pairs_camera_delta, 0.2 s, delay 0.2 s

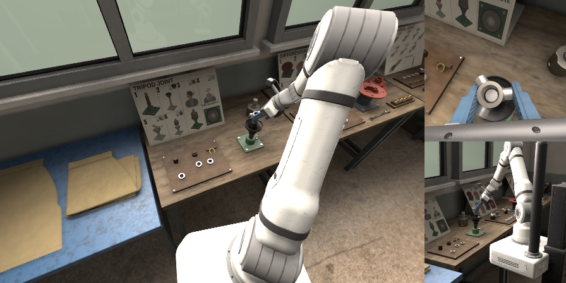R 198 -119 840, -49 25 84, 60 -61 53, 45. Camera 1575, 0 -64 -76

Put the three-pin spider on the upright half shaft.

position x=+0 y=+16 z=+19 rotation rx=+0.0 ry=-0.1 rz=+0.0 grip=-10
